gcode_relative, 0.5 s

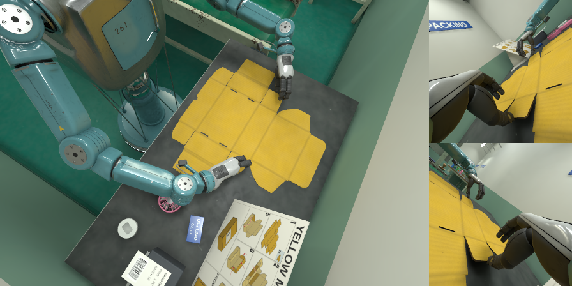R 637 -167 848, 30 43 -85, 48 70 53, 44, tips 13 15 125, 21 75 125, 4 74 125. L 637 169 848, 30 -43 -85, -49 70 -53, 44, tips 14 -15 125, 21 -75 125, 4 -74 125. Base. Camera 635 -367 1581, -14 30 -94, 86 51 4

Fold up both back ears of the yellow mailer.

T1 G91 G1 X-0.1 Y33.5 Z36.7 A0.0 B0.0 C0.0 S36.4
T1 M100 (thumb) 2.0 4.1 -0.3
T2 G91 G1 X-0.3 Y-33.5 Z36.6 A0.0 B0.0 C0.0 S36.2
T2 M100 (thumb) 1.9 -3.7 -0.6
